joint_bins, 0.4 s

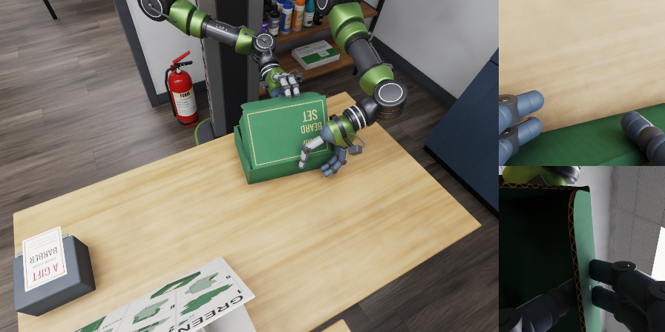R joints -55 -12 92 -70 -53 86, 485 19 997, 95 0 31, -31 0 95, 0, tips 0 -2 142, 12 12 147, -12 12 146. L joints -1 25 55 68 -83 67, 637 42 886, 19 -46 -87, -17 -88 43, 60, tips 0 39 146, 12 -37 146, -12 -38 147. Torso joints 723. Base. Camera 1004 -257 1517, -54 17 -82, 28 96 1

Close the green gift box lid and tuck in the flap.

131 125 152 187 110 80 5 128 109 139 128 149 136 128 149 136 128 127 129 128 128 128 122 128 128 128 128 128 128 128 128 127 128 128 128 128
